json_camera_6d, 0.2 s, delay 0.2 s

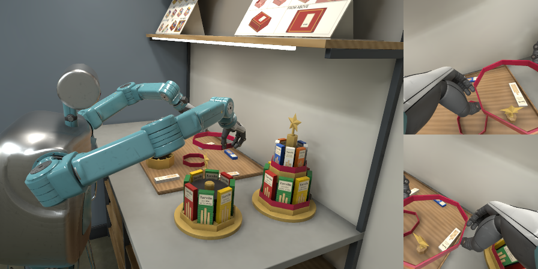R 108 40 1133, -20 79 58, 86 -14 49, 30, tips 14 25 124, 20 70 126, 4 71 125. L -8 -10 1273, 21 97 8, -70 21 -68, 28, tips 14 -26 124, 21 -69 125, 4 -71 125. Base. Camera 568, 3 -95 -32
{"right": {"position": [0.108, 0.040, 1.133], "rotation": [-0.470, -0.596, 0.651, 0.860, -0.143, 0.490], "gripper": 0.030, "thumb": [0.014, 0.025, 0.124], "index": [0.020, 0.070, 0.126], "middle": [0.004, 0.071, 0.125]}, "left": {"position": [-0.008, -0.010, 1.273], "rotation": [0.680, -0.088, -0.728, -0.702, 0.208, -0.681], "gripper": 0.028, "thumb": [0.014, -0.026, 0.124], "index": [0.021, -0.069, 0.125], "middle": [0.004, -0.071, 0.125]}, "base": [0.000, 0.000, 0.000]}

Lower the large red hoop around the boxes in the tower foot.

{"right": {"position": [0.106, 0.040, 1.136], "rotation": [-0.473, -0.595, 0.651, 0.858, -0.143, 0.493], "gripper": 0.032, "thumb": [0.015, 0.024, 0.124], "index": [0.021, 0.071, 0.126], "middle": [0.004, 0.071, 0.125]}, "left": {"position": [-0.008, -0.010, 1.274], "rotation": [0.677, -0.093, -0.730, -0.704, 0.208, -0.679], "gripper": 0.032, "thumb": [0.015, -0.023, 0.124], "index": [0.021, -0.069, 0.125], "middle": [0.004, -0.070, 0.125]}, "base": [0.000, -0.006, -0.021]}
